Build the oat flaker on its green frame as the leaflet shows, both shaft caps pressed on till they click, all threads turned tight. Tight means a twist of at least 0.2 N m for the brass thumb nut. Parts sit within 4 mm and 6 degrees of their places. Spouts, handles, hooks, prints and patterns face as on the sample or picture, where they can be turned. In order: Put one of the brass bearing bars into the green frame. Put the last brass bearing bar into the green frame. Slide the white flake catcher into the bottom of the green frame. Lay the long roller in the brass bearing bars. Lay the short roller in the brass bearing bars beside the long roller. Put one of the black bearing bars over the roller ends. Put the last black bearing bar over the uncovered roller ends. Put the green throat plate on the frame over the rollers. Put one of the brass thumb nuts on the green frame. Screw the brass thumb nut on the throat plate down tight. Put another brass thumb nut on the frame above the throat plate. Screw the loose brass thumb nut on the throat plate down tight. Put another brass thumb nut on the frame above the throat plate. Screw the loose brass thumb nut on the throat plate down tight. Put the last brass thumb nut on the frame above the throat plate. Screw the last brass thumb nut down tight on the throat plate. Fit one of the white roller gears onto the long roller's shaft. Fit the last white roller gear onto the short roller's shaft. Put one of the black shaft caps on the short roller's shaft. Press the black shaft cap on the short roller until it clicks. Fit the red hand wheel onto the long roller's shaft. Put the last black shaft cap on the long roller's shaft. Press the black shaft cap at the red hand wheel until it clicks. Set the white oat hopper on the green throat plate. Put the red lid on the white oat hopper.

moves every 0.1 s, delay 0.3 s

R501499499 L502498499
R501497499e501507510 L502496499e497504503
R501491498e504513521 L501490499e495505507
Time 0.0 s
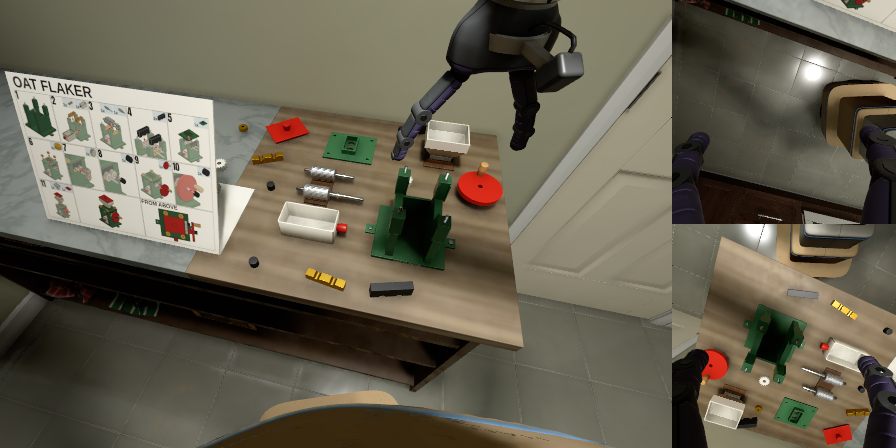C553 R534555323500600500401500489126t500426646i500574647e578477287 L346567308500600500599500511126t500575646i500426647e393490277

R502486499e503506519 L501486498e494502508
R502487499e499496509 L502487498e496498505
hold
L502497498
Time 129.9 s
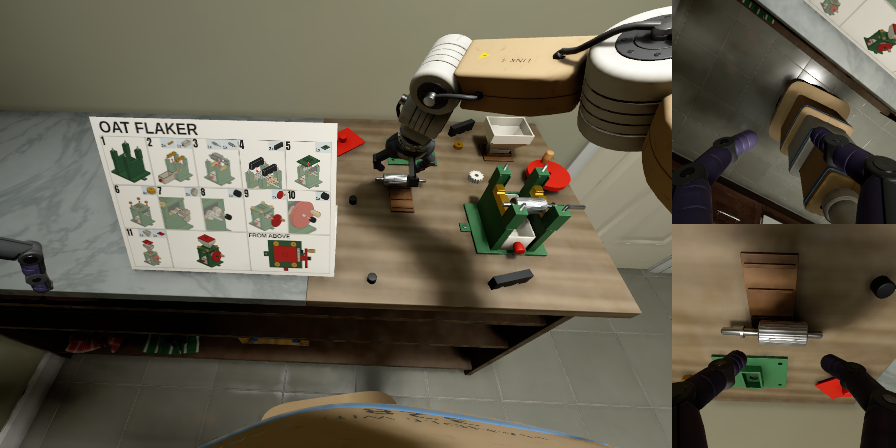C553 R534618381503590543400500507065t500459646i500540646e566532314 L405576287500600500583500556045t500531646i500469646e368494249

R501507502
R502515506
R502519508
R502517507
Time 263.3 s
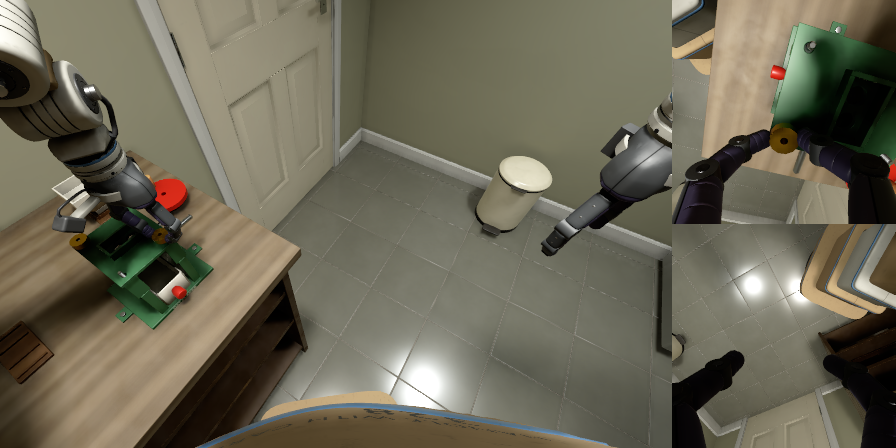C553 R572574305500600500411500455069t500457646i500542647e616493276 L425598323500600500408500538018t500518645i500483646e393504285

L500499498501559500500t500487495i500519492e501502501
L501499498500558500500
L501498498500558500500e503501502
L500498498500558500500e500504502
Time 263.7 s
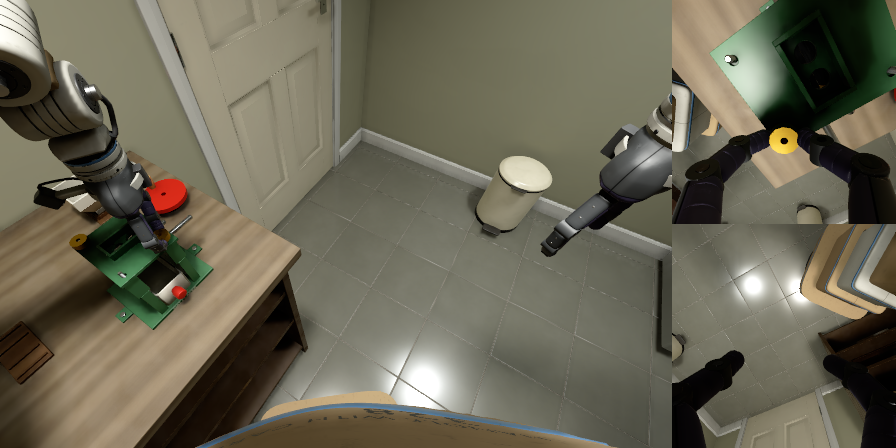C553 R572575305500600500411500455069t500457646i500542647e616493276 L425598323500600500466500594019t500518645i500482646e393504285

L500499498500559500500
L500499498500558500500t500487495i500518493e500502501
L501498498500558500500
L500499498500558500500e500502501
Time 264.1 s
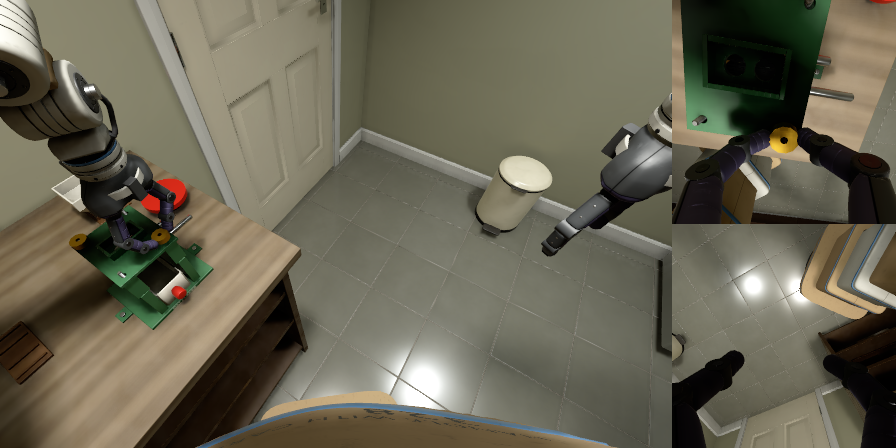C553 R572574304500600500411500455069t500457646i500542647e616493275 L425598323500600500547500588019t500518646i500482646e393504285

L500499498500557500500
L500499498500557500500e500501501
L500498498500557500500t500489495i500517493
L500499498500559499500
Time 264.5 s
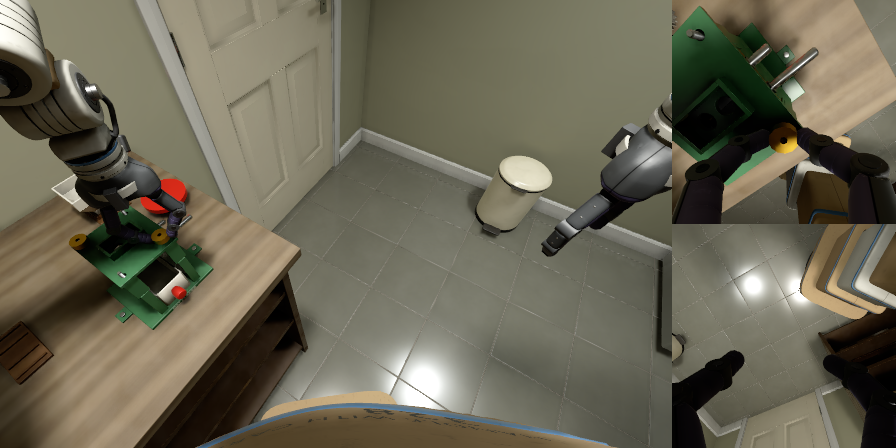C553 R572574304500600500411500455069t500457646i500542647e616493275 L425598323500600500597500523019t500518645i500482646e393504285

L499499498500554500500t500489496
L499498498500536500500t500488496i500519493
Lt500486495i500521491
hold
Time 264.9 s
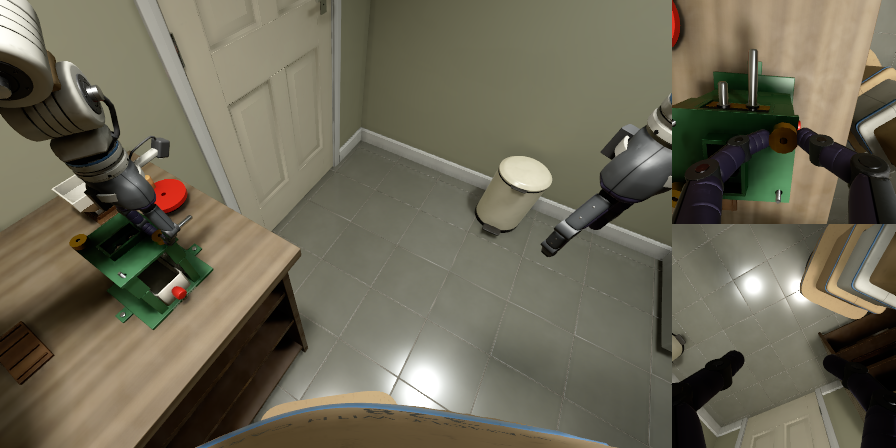C553 R572575304500600500411500455069t500457646i500542647e616493275 L425599323500600500584500445019t500518645i500482646e394503285

Lt500487495i500520492
Lt500488496i500518493
Lt500489496i500517493
Lt500494498i500509497
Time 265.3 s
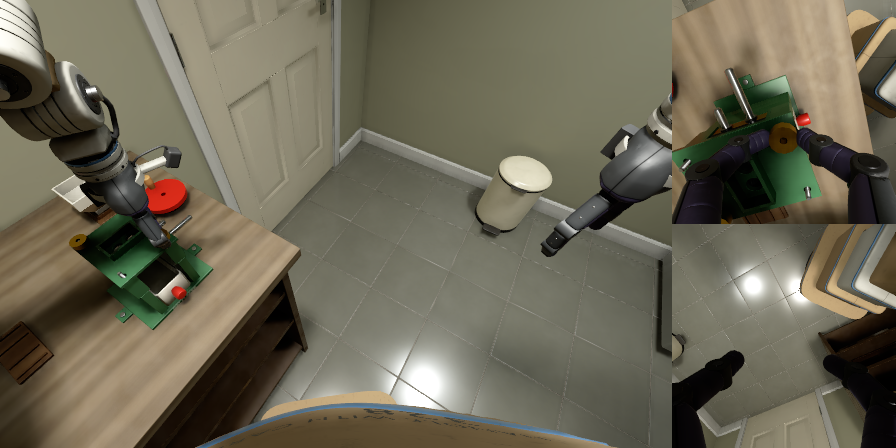C553 R572575305500600500411500455069t500457646i500542647e616493276 L425598323500600500562500422019t500518645i500482646e394502285

L499499498500497500500t500500499i500501500
L499499498500489500500t500502500i500498500
L499499498500477500500t500504500i500496500
L500499499500463500500
L500499499500451500500
L499499499500444500500t500501500
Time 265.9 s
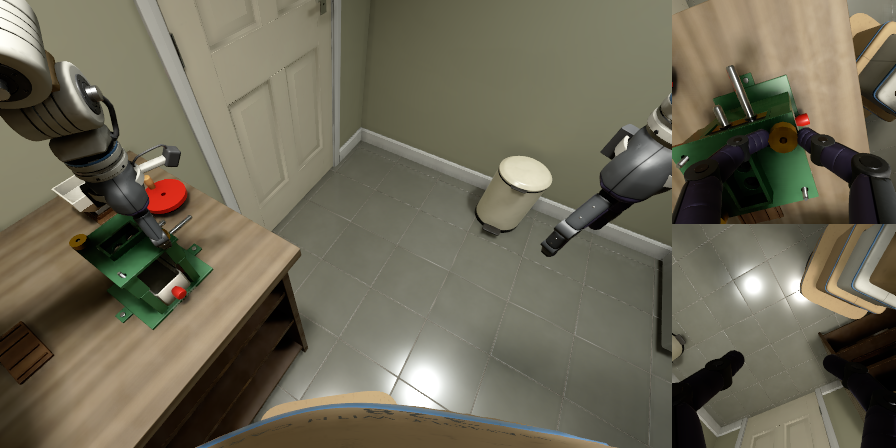C553 R572575305500600500411500455069t500457646i500542647e616493276 L425598323500600500568500426022t500519646i500480647e394502285

L499498499501441500500t500501500
L500499498500442500500t500501500
L500499498500441500500t500501500
L500499499500440500500
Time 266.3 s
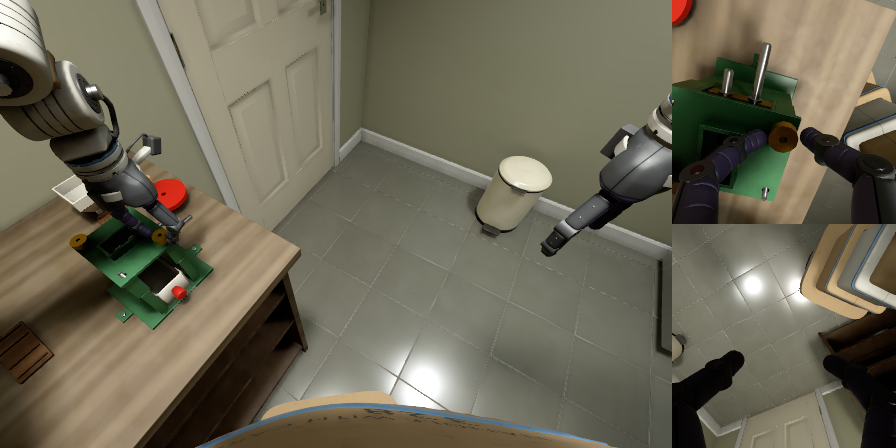C553 R572575305500600500411500455069t500457646i500542647e616493276 L425598323500600500598500482028t500522646i500477647e392505286

L499499499500442500500e500504501
L499499499500442500500e503499501
L500498499500441500500
L500498498500441500500e502499501
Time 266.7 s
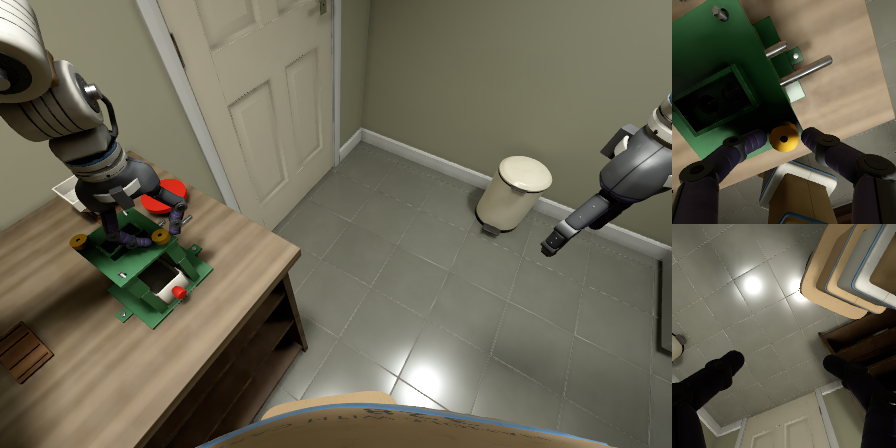C553 R572575305500600500411500455069t500457646i500542647e616493276 L425598323500600500578500562029t500523646i500477647e390509286

L499499498500442500500
L500499499500441500500e502499501
L499499499500441500500e502499501
L500498499500440500500
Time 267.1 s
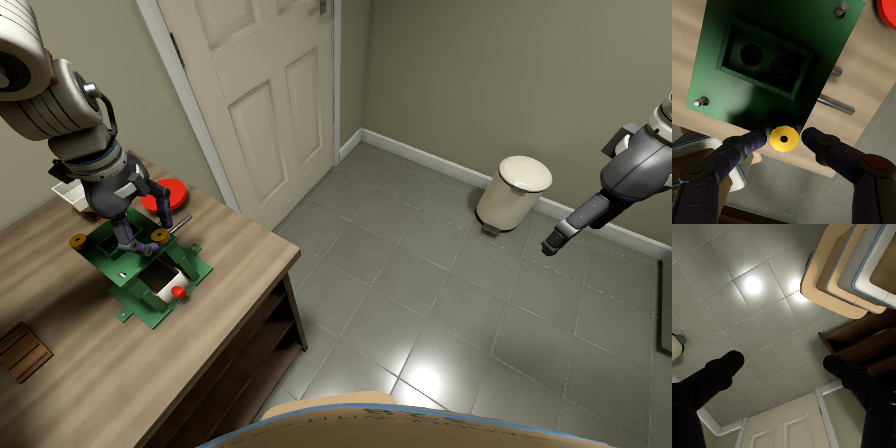C553 R572574305500600500411500455069t500457646i500542647e616493276 L425598323500600500505500600029t500523646i500477647e390509286

L499499498500441500500e502500501
L500499498500441499500
L500499499500440499500e502500501
L499499499499441500500e503498501
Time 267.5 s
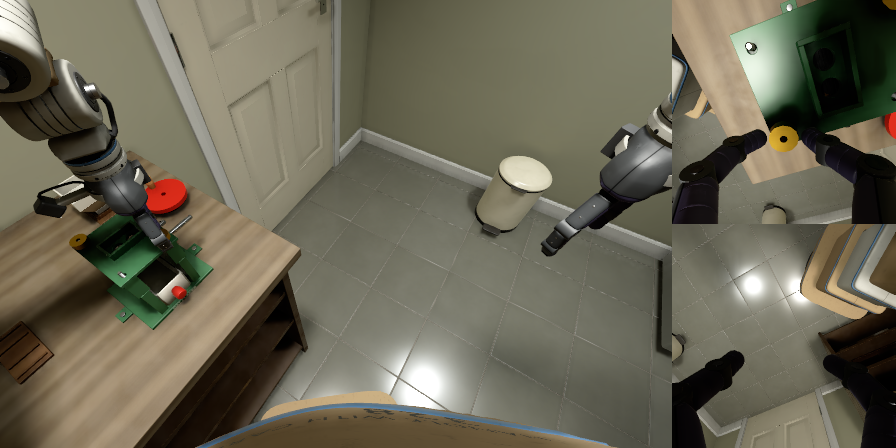C553 R572574305500600500411500455069t500457646i500542647e616493276 L425598323500600500429500570029t500523646i500477647e390509286

L499498499500441500500
L500499498500441500500e501501501
L500499498500442500500
L500498499500440500500e502499501
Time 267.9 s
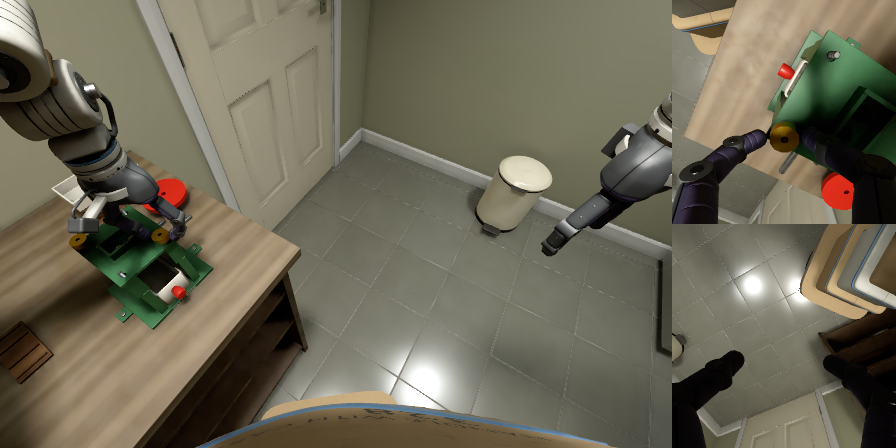C553 R572574305500600500411500455069t500457646i500542647e616493276 L425598323500600500400500493029t500523646i500477647e391509286

L499499499500440499500e502497500
L499499499500440500500
L499499498500440500500
L499499498500454500500
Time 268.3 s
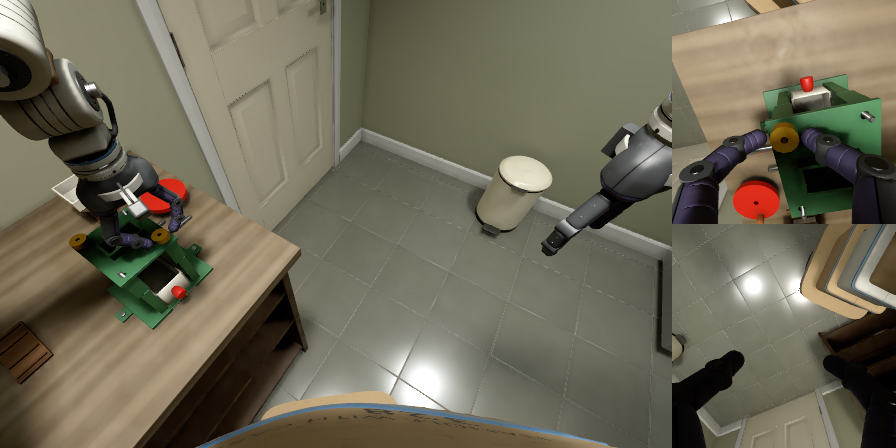C553 R572574305500600500411500455069t500457646i500542647e616493276 L425598323500600500448500414029t500523646i500477647e391508286

L499499498500477500500
L500499498500494500500
hold
hold
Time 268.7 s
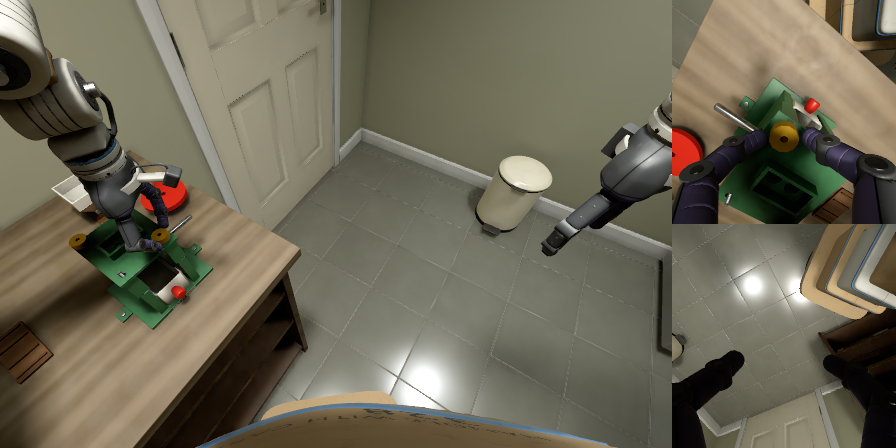C553 R572574305500600500411500455069t500457646i500542647e616493276 L425598323500600500515500401029t500523646i500477647e390511286

L499499499500501500500t500496500i500505500
L499499499500503500500
L500499499500506500500t500496500
L500498499500511500500t500496499i500506498
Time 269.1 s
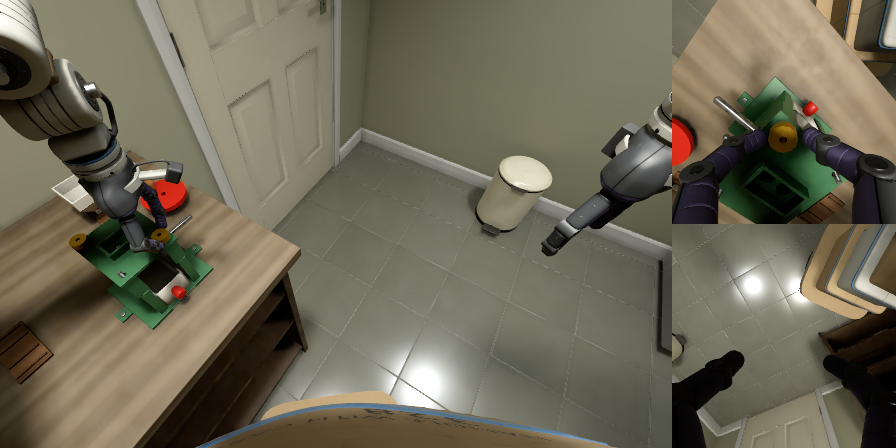C553 R572574305500600500411500455069t500457646i500542647e616493276 L425598323500600500520500402029t500523646i500477647e390511286

L500499498500523500500t500488495i500519492
L500499498500536499500t500480491i500529485e503493499
L500499498500547499500
L500498498501553500500i500528486
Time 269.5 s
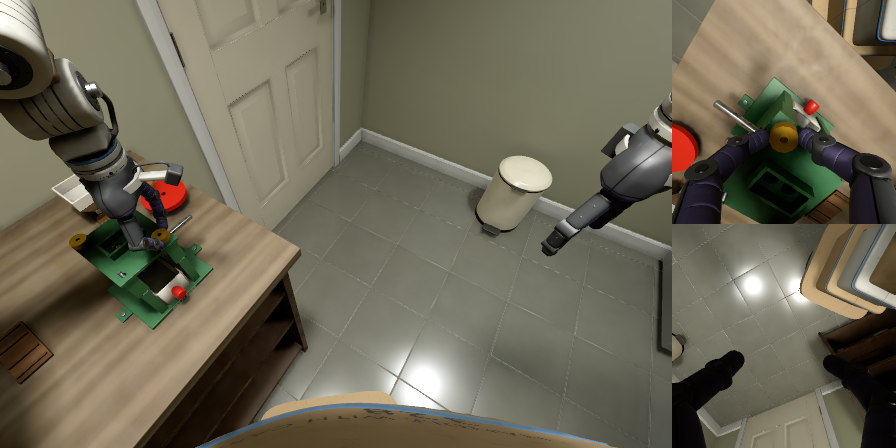C553 R572574305500600500411500455069t500457646i500542647e616493276 L425598323500600500507500400021t500519646i500482646e390511286

L500498498501556500500t500481492i500529486
L500498499500559500500e506491500
L500498499500558500500
L500498499501558500500
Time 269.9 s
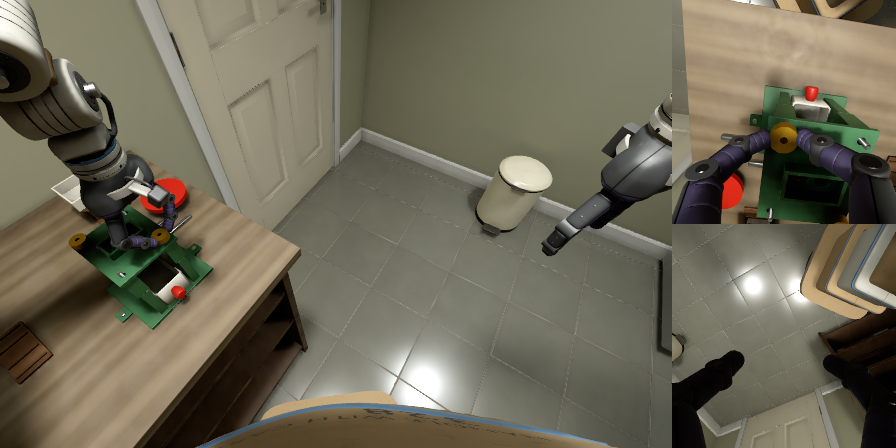C553 R572574305500600500411500455069t500457646i500542647e616493275 L425598323500600500443500418018t500518645i500483645e391507286

L500498499501558500500i500527487
L500498499500558500500
L500498499500558500500t500483492i500526488
L500498499500559500500t500483493i500525489e500502501
